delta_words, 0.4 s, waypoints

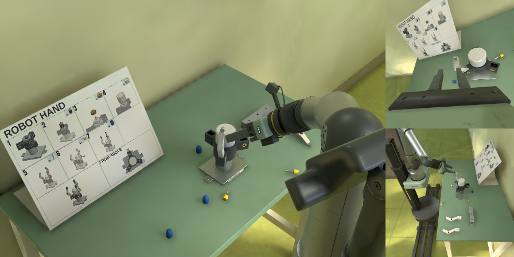R 114 851 954, -75 59 29, 57 38 73, 32. Base. Camera 1073, 0 65 76, 100 0 0

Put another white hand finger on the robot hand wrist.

R up 2 near 1 tipnear 2 cw 1 tipleft 2 B500500500
